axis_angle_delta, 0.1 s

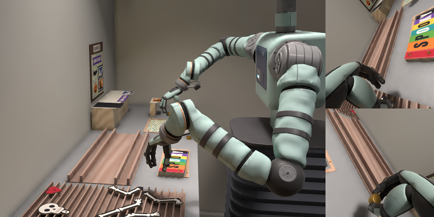R 408 -261 115, 0 -1 -100, 95 31 0, 13, tips 13 27 104, 20 54 105, 5 52 104. L 407 237 85, 1 0 -100, -79 62 -1, 32, tips 13 -17 104, 20 -62 105, 6 -62 105. Base. Camera 317 1202 505, 8 -97 -25, -100 -9 2

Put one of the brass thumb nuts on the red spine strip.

right position: 0.0 5.4 0.0; rotation: 0.04 0.01 1.00 12.0; gripper: 0.0; thumb: 0.1 0.9 -0.3; index: -0.1 -0.7 -0.2; middle: 0.0 -0.3 -0.1
left position: 0.0 0.0 0.0; thumb: 0.0 0.0 0.0; index: 0.0 0.0 0.0; middle: 0.0 0.0 0.0
base: 0.0 0.0 0.0
